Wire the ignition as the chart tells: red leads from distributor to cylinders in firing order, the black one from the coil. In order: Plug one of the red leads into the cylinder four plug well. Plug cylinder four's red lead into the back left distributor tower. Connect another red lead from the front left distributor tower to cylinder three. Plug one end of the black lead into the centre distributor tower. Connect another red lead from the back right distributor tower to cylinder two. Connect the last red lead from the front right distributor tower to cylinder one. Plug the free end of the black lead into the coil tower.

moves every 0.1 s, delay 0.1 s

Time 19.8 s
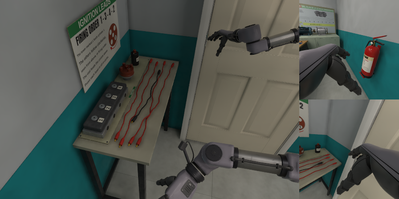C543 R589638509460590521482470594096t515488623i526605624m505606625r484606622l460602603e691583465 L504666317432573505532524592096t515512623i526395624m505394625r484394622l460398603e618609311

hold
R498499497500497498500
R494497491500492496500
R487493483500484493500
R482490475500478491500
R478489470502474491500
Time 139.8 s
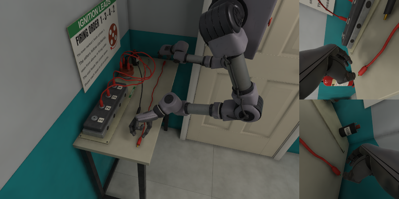C543 R527697576505582558406484531028t515525624i522569625m505568626r489540566l473537559e611650494 L488698403474581448596516477029t515475624i522432625m505431625r489460565l473462559e595639390

hold
hold
R500505501 L500505500
R499510501 L501510500499501500500
R499516501500499501500 L500516501
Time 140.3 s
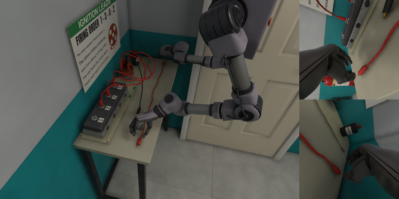C543 R527698576505581558406485530028t515525624i522569625m505568626r489540566l473537559e611650495 L488698403474581447596516477029t515475624i522432625m505431625r489460565l473462559e594639391

R499520501500498501500 L500520502
R500519501500498500500 L500519501
R500516501 L501516500
R500511500500499500500 L500511500
R500507500 L500507500
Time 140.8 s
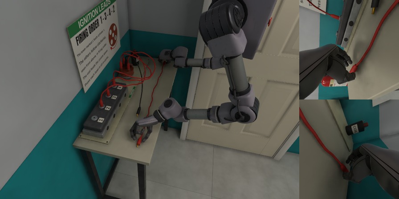C543 R527708577504581558405484528028t515525624i522569625m505568626r489540566l473537559e611650498 L488708404473580447596516476029t515475624i522432625m505431625r489460565l473462559e591640390

hold
L500502500
hold
Rt501500501
Ri500498500m500498500 Lt502499501m500502500
Rt501504500i500495500m500494500 Lt502496501i500503501m500505500
Rt501505500 Lm500505500
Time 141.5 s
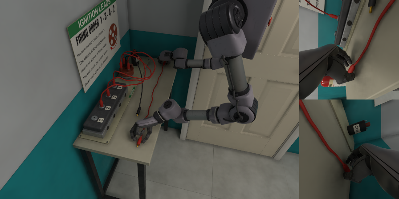C543 R527709577504581559405485527026t514526625i522567625m505567626r489540566l473537559e611650498 L488709404474580447596515476028t513475624i522432625m505432625r489460565l473462559e590641390

Rt501506500i500495500m500494500 Lt502494500i500504500m500505500
Ri500495500m500494500 Lt502493500i499506500m500505500
Rt502505500i500495500m500494500 Lt502493500i499506500m500505500
Rt502505500i499495500m500494500 Lt502494500i499506500m500506500
Rt502502499i500499499m500499499 Lt502498500i499507500m500506500
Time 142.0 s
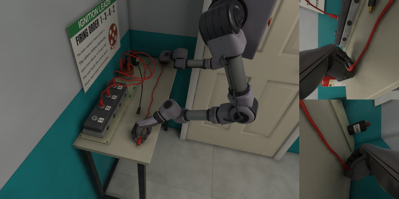C543 R527709577504581559405485527013t514531625i522560626m505558626r489540566l473537559e611650498 L488709404474580447596515476014t513468625i522438626m505440626r489460565l473462559e590641390

R500501500t502513496i500494498m500494497r500500499l500500499 Lt502492498i500505499m500503499
Rt503525491i499489496m500490494r500500497l500500497 Lt503480493i499509496m500507496r500500498l500500498
Rt505532486i499485494m500486492 Lt505469487i499514493m500511493r500500497
Rt505530487r500500497l500500497 Lt505467485i499517492m500514492r500500497l500500497
Rt505530487i499484494m500485492r500500497l500500498 Li499518493m500515492r500500497
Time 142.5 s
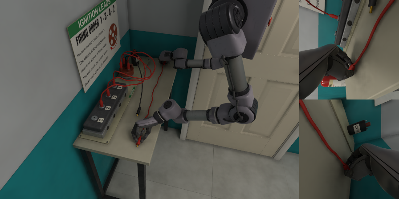C543 R527709577503581559405484527009t513534624i521559625m505557625r489540563l473537557e611650499 L488709404473580447596516476010t513465624i522440626m505442625r489460563l473462558e590641390

Rr500500497l500500498 Lt505470487r500500497l500500498
Rm500484492r500500497l500501498 Ll500500498
Lr500499497l500500498
Rr500501497l500501498
R500499500 L501499500r500499497l500499498
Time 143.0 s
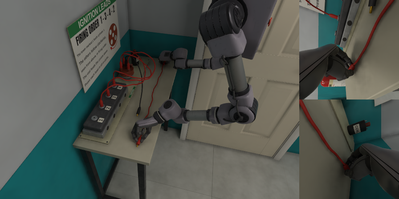C543 R527709577503581559405484527009t513534624i521559625m505557626r489540558l473538553e611650499 L488709404473580447596516476009t513465624i522440626m505442626r488459558l473462554e590641390

R499494497499500501500t505527489i499486494m500486492l500501498 L502489505502501499500
R498486493498501501500t505524491i499487495m500487493r500501499 L501477510505500499500t505473489i499517494m500514493r500499498l500499498
R494474489494502502500t505521492i499489495m500489494l500501499 L493467511514497500500t505478492i499514495m500511494
R489466486490503505500r500502499l500501499 L483463508523495501500r500499499l500499499
R481465485485504508500t504523491i499487495m500488494 L471465501529495501500l500499499
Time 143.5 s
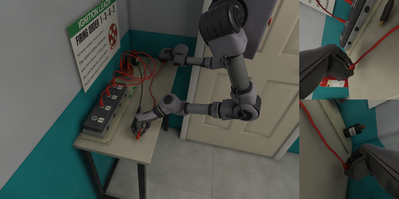C543 R524699573501586552406483531009t514534624i522559625m505557625r488542556l472540551e610650493 L486697408475589463596520482010t513466624i522440626m505442625r488457556l472461552e593639391

R477468486481506510500t503521492i499488496m500489495 L465469496531497501500l500499499
R473469488479505510500t503523491i499487495 L461472495528502499500
R470468489478503510500m500488494 L460472495525507497500t504474490i499515494m500512494
R469468488478499508500t503521492i499487495m500489494 L460473497519511493500t504471488i499516493m500513493
R468467488478495507500t503524491i499486495m500488494 L461475498514514491500t505469486i499518493m500514493
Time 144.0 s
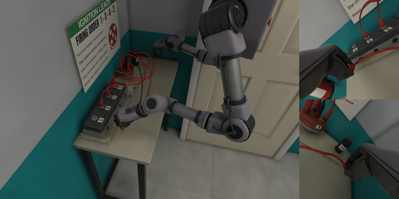C543 R512685565489597522412481543009t514534624i522559625m505557626r488543556l472540550e602650494 L468684408477597506596523488009t513466624i522441626m505443625r488457555l472460551e578638367

R466468489478492506500t504527489i499485494m500486493 L461477500510515489500t505471488i499516494m500513494
R466471490478490505500t504530487i499483493m500485492 L463481500508513487500t506469486i499517493m500515492
R467474490478489504500 L465484500508510486500
R467478491479488503500 L467486500509508486500
R468483491478489503500 L470489500511505487500
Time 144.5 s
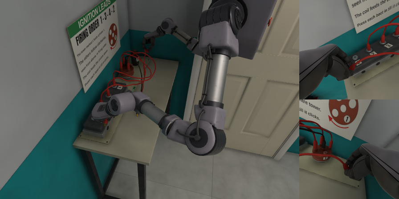C543 R492669556481595477406489532009t513534624i522559625m505557625r488543556l472540550e586647513 L448673408504596527595505468009t512465624i522441626m505443625r488457555l472460551e535617338

R469488492477491504500 L471492501514503487500
R472494494476494504500 L474496501518501489500
R474498495476496504500 L475498501521499491500
R477501495476498503500 L477500501522496492500
R479503494477500502500 L478502502524494493500
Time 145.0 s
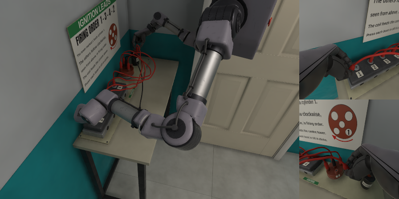C543 R478665550480576438403495524009t513534624i521559625m505557625r488543556l472540550e576640528 L435670409521580556594498467009t512465624i522441626m505442625r488457555l472460551e521614341

R482506494480501501500 L482504505522493495500
R486509492484501501500 L487506507519494496500
R490511491489501501500 L494509510514496496500
R494510492494500501500 L498510511509499497500t508470487
R497506495497500500500 L500507508
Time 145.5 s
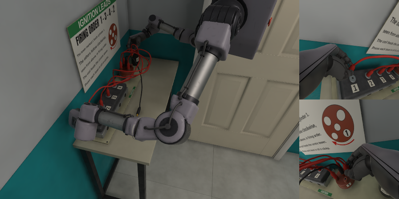C543 R471667546479559422403499525009t513534624i521559625m505557625r488543556l472540550e571637531 L429672414520559578597500475009t512465624i522441626m505442625r488457555l472460551e518619347

Rt505526489i499486494m500486492 L500503504501500500500t507476491i499514495m500512494
Rt505521492i499489496m500489494 Lt506478492i499513495m500511495
Lt505478492
Lm500510495
Ri499488496
